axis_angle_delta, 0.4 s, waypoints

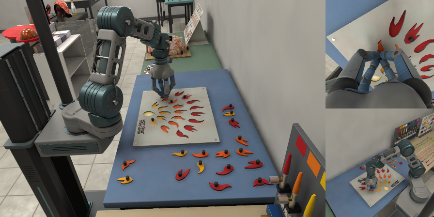R 390 243 52, 0 0 -100, 35 -94 0, 6, tips 0 -12 157, 13 0 158, 0 13 158, -12 0 157. Base. Camera 459 -831 642, -7 84 -53, 100 2 -9

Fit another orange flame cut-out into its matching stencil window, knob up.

position: -0.1 -0.1 -1.0; rotation: 0.04 -0.02 -1.00 0.5; gripper: 0.0; thumb: 0.0 1.1 -0.6; index: -1.8 0.0 -1.0; middle: -0.2 -2.0 -1.2; ring: 1.3 0.1 -0.7
base: 0.0 0.0 0.0
